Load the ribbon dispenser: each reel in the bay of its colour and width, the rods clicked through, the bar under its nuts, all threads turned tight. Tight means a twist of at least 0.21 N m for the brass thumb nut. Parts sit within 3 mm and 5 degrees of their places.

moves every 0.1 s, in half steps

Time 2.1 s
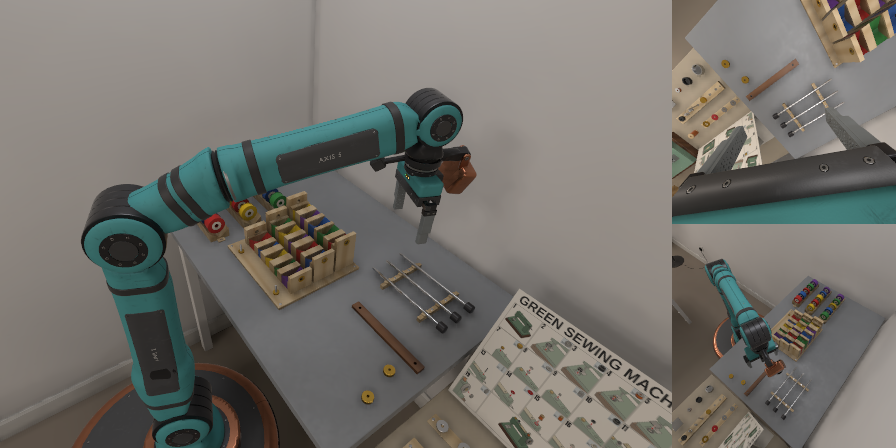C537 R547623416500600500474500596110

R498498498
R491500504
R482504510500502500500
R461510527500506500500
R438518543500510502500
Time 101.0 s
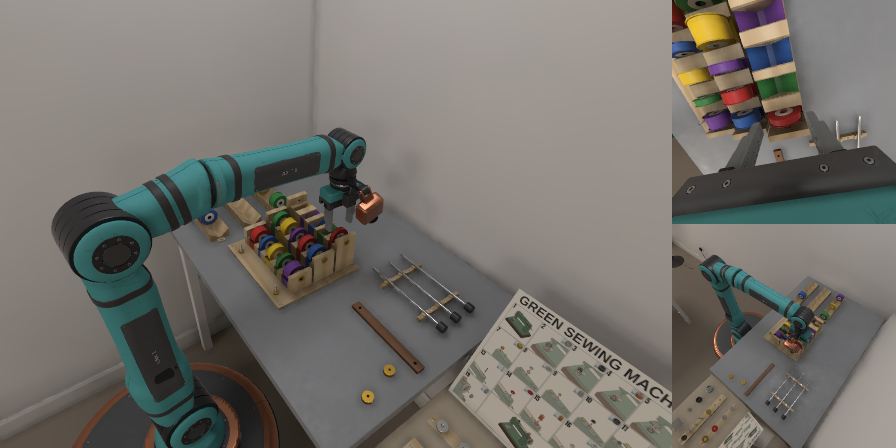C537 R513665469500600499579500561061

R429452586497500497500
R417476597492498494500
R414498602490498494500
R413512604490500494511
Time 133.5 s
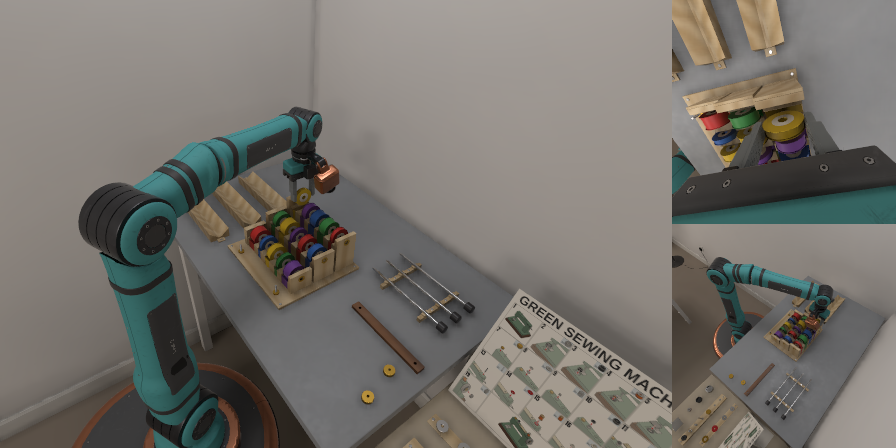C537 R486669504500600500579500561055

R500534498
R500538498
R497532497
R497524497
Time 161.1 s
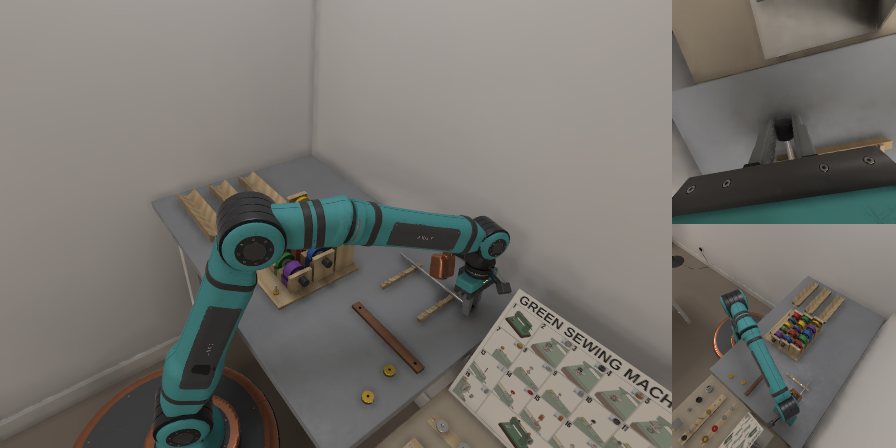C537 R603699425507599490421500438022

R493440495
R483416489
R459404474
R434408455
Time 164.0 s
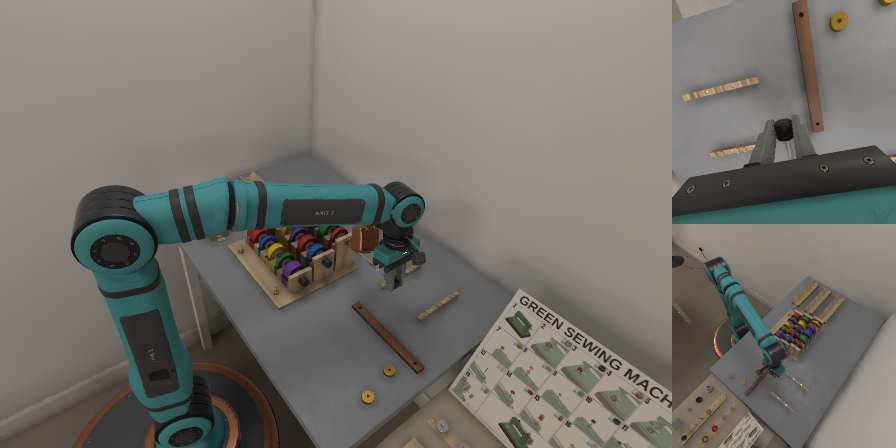C537 R548678425508599490421500438022

R435498583
R432498581
R432498581
R434498581
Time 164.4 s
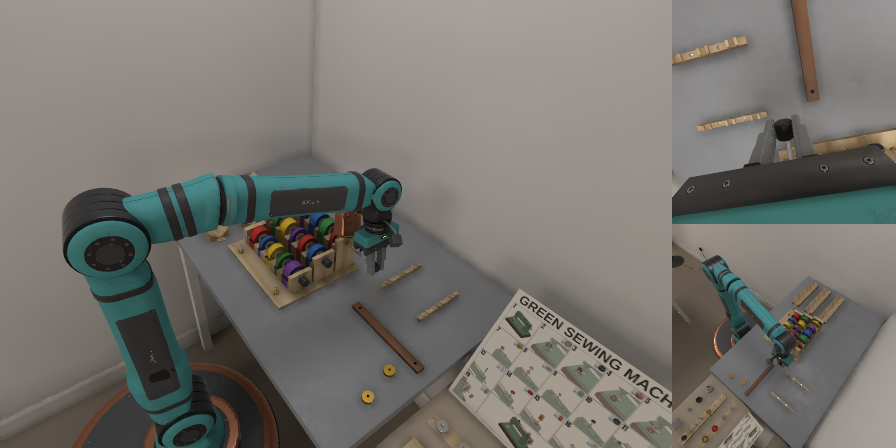C537 R537678439508599490421500438022

R436498580
R444498570
R452496558
R463496543
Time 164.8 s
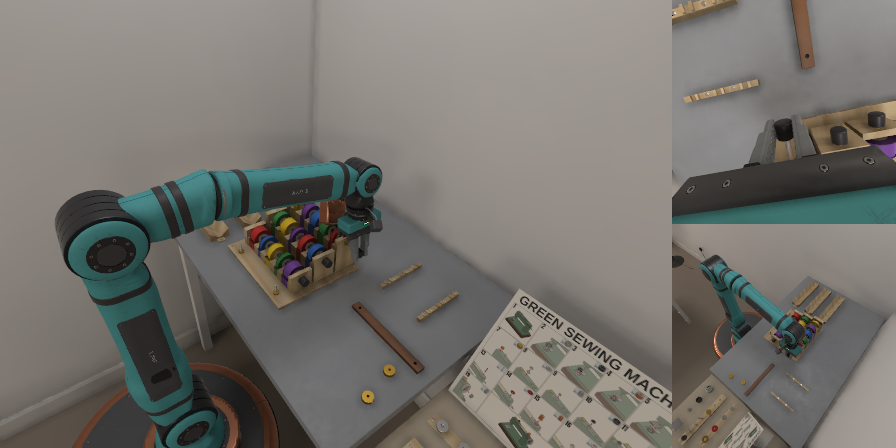C537 R527678451508599490421500438022

R471496533
R476498528
R479498525
R480498521
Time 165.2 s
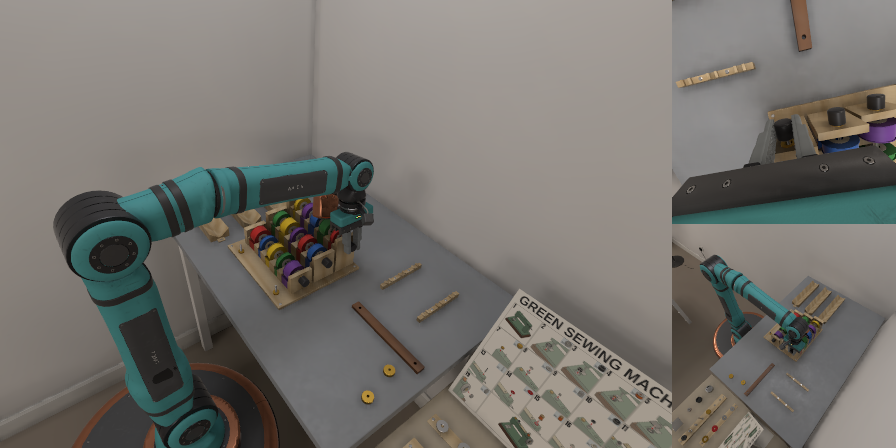C537 R523678457508599490421500438022

R485498516
R490498510
hold
hold
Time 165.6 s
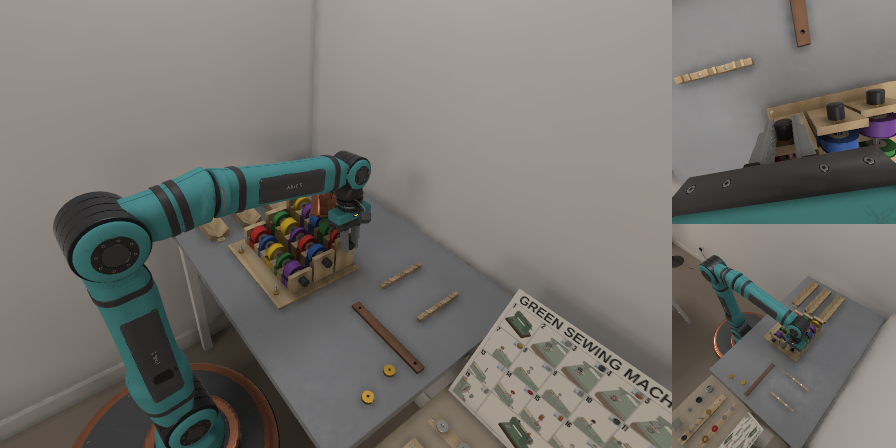C537 R522678458508599489421500438022

R498498500
R501498496
R501498496
hold
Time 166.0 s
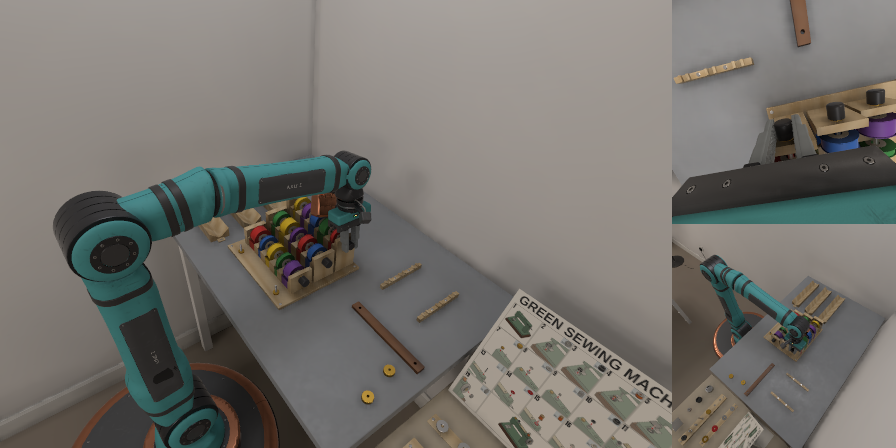C537 R522678458508599490421500438022

hold
hold
R502498498
R503498495
R503498493
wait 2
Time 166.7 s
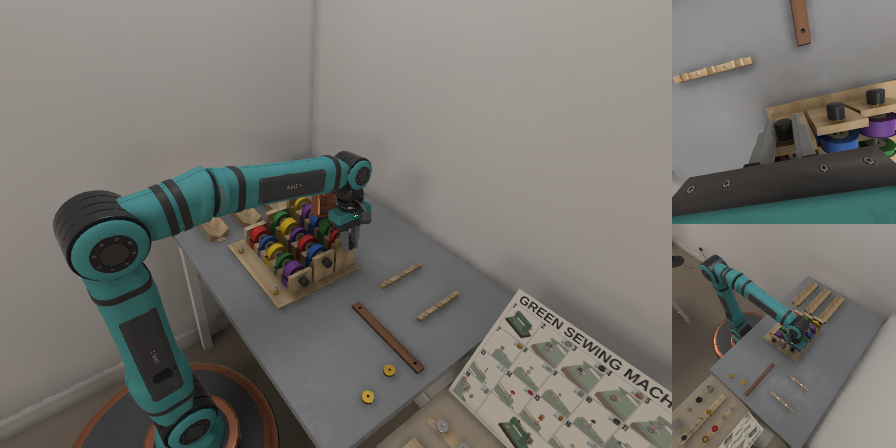C537 R522678458507599490421500438022

R501498496
R500498498500500498520
hold
hold
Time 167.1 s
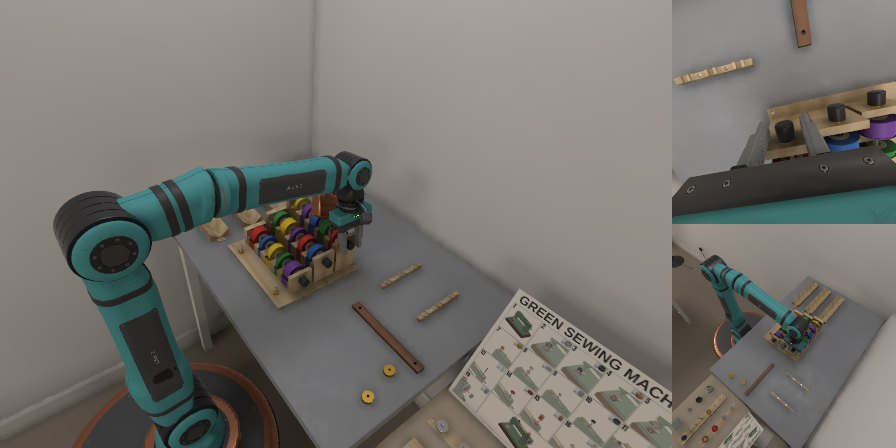C537 R522678457508599490421500439042

hold
R499498496
R506498488
R514496478
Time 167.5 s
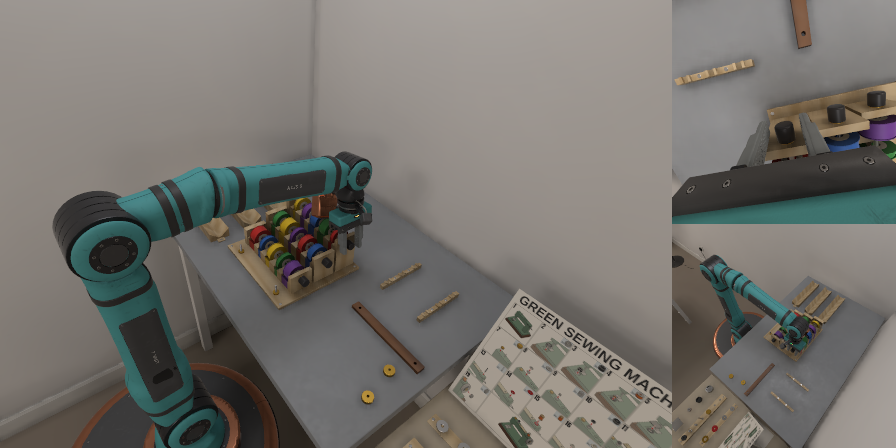C537 R523678457508599490421500438042

R528494459
R541496437
R552502412502500502500
R554510395
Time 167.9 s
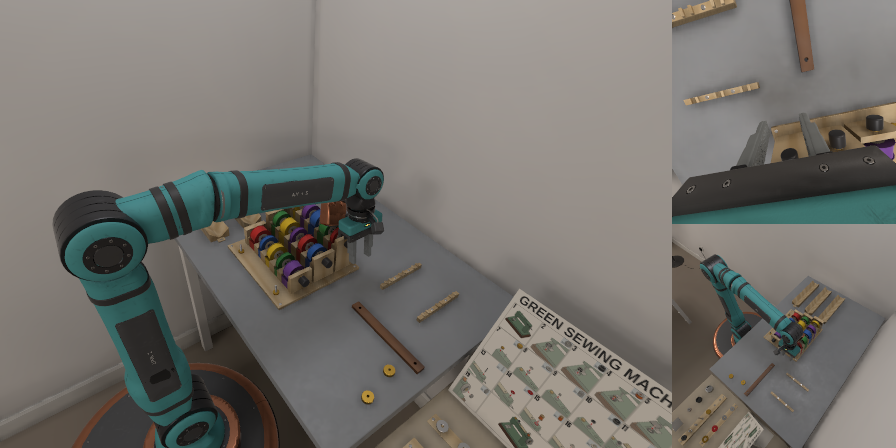C537 R530678446507599491421500438042

R551514384505500503500
R551518380505500505500
R549520380505502505500
R549522380505502505500
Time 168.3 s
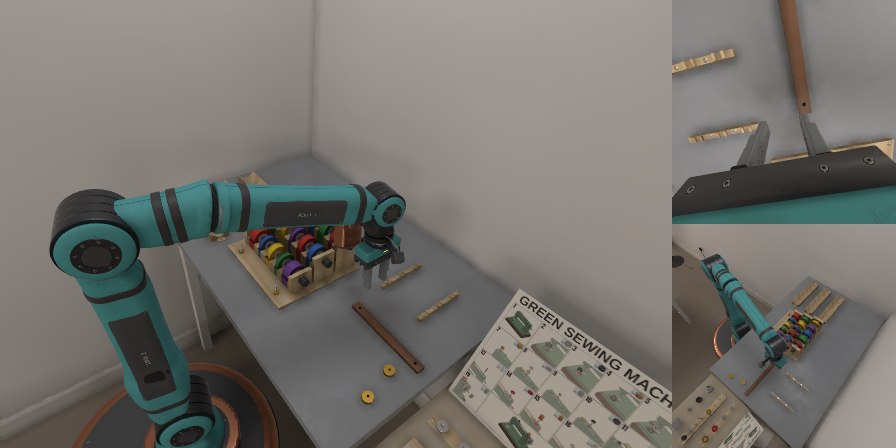C537 R539682427504600495421500439042

R549524380505502503500
R547524381505500503500
R547524383505500503500
R544524387505500505500
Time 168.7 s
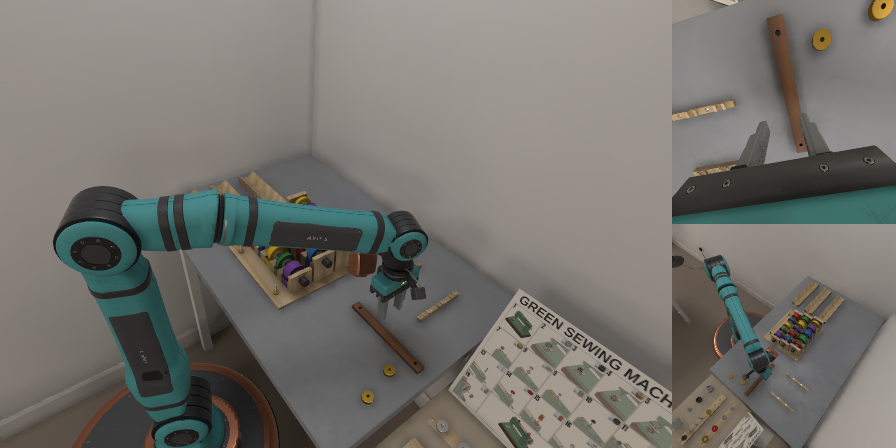C537 R547686407502600499421501439042

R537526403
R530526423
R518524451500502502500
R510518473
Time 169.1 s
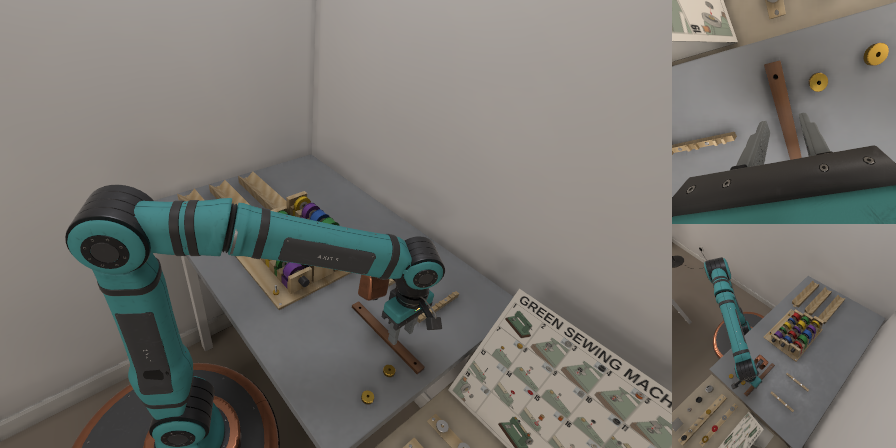C537 R552690395500600500421500439042

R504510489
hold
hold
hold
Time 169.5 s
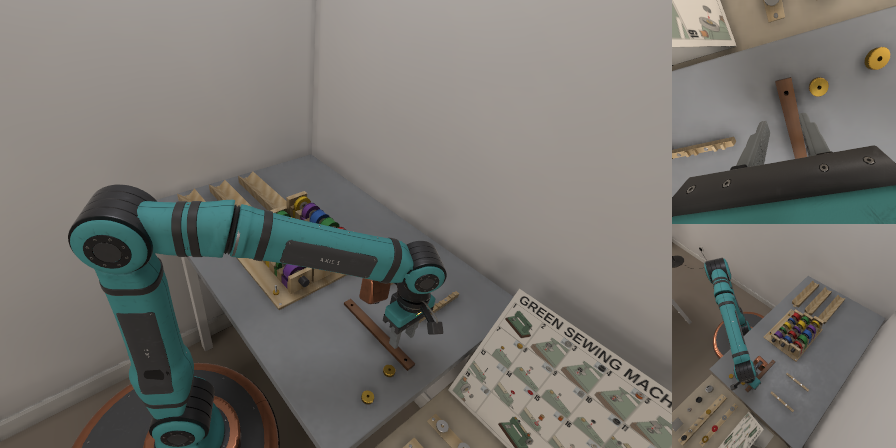C537 R552692394500600500420500439042

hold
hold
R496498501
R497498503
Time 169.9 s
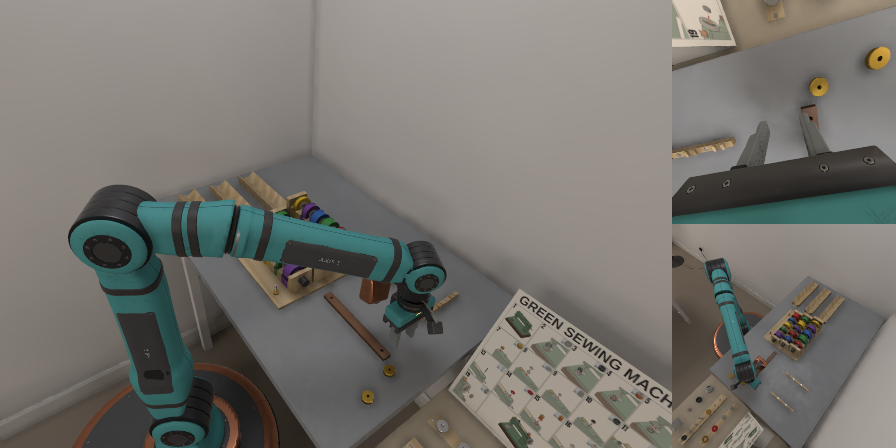C537 R552692394500600500420500440042

hold
hold
hold
R491494504
R481492506
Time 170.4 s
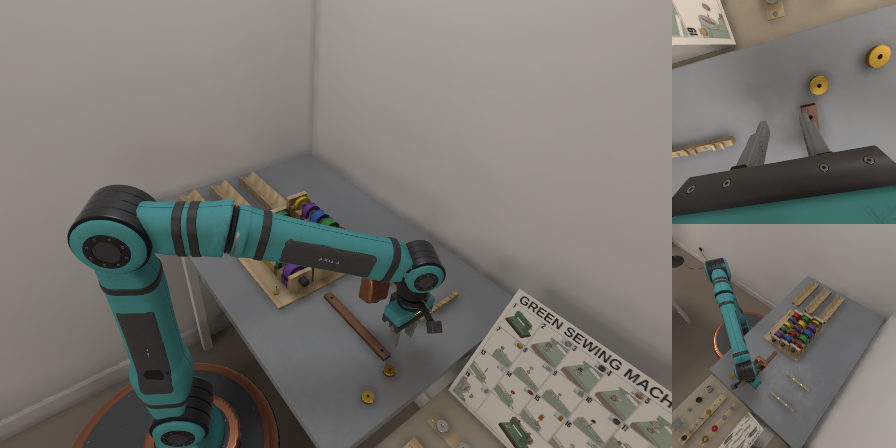C537 R551691395500600500420500440042

R462490515
R447488520
R431488528
R421490532500498500500
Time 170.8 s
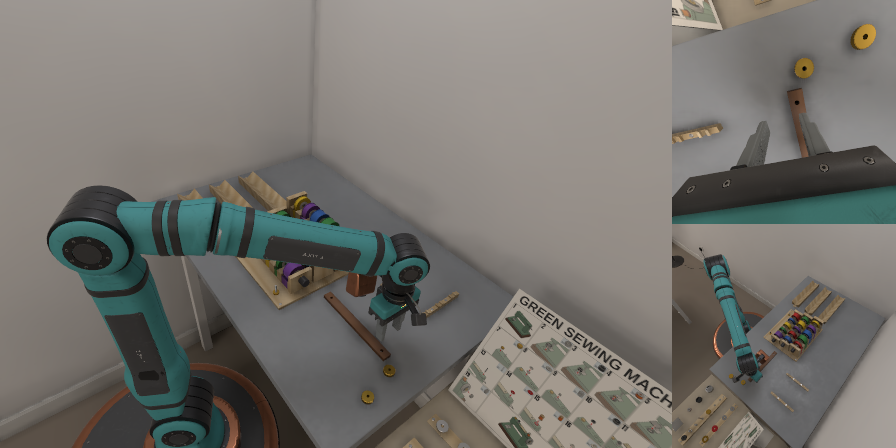C537 R544690397500600500420500440042

R427496529
R439504522
R462508515500500500500
R477510507
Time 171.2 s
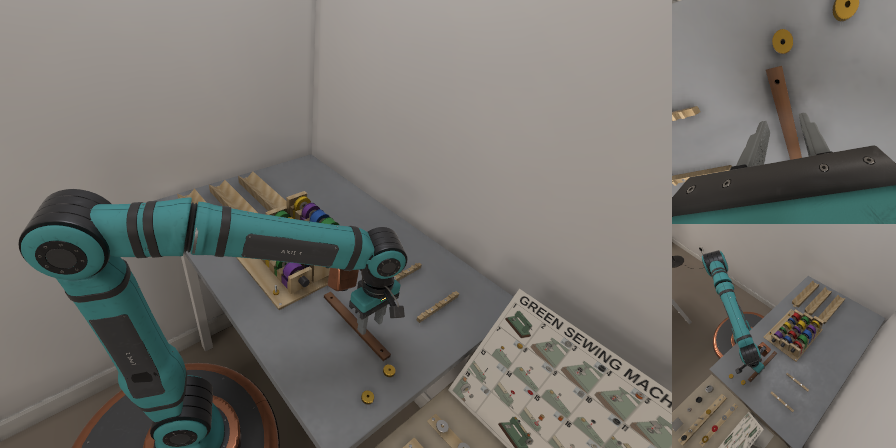C537 R533691402500600500421500439042

hold
hold
R498500500
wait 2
R497508503
